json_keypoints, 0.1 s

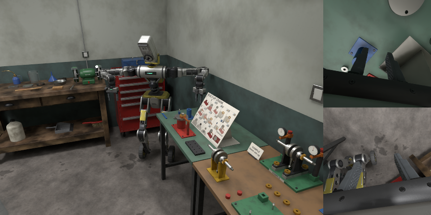R 329 -320 132, 0 0 -100, 0 -100 0, 70. L 290 492 157, 0 0 -100, 57 82 0, 38. Base. Camera 2115 588 850, -90 -22 -39, -23 97 -2
{"right": {"points": [329.1, -320.6, 252.2, 329.2, -275.1, 132.4, 329.1, -365.1, 132.0]}, "left": {"points": [289.2, 491.5, 277.2, 306.1, 515.4, 157.3, 273.2, 467.9, 157.1]}, "base": [0.0, 0.0, 0.000]}

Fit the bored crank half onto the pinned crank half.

{"right": {"points": [329.2, -320.5, 252.4, 329.3, -275.2, 132.6, 329.2, -365.2, 132.3]}, "left": {"points": [260.1, 532.9, 267.2, 273.7, 558.8, 147.3, 247.3, 507.5, 147.1]}}
